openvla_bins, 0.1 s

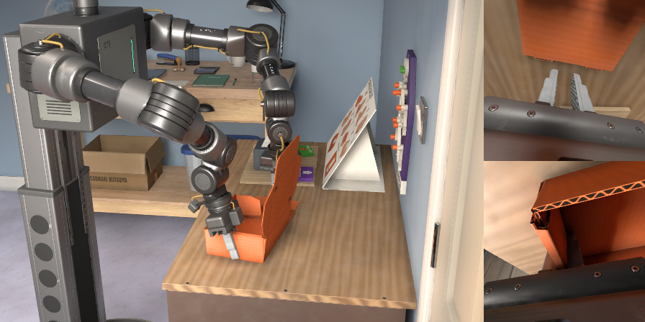R -15 228 1541, 29 92 25, 34 -34 88, 9. L 119 89 1878, 6 88 48, -93 -12 35, 22. Base. Camera 785, -2 -93 -36

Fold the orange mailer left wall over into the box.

128 128 128 128 128 128 16 127 130 127 128 128 128 51 128 128 128
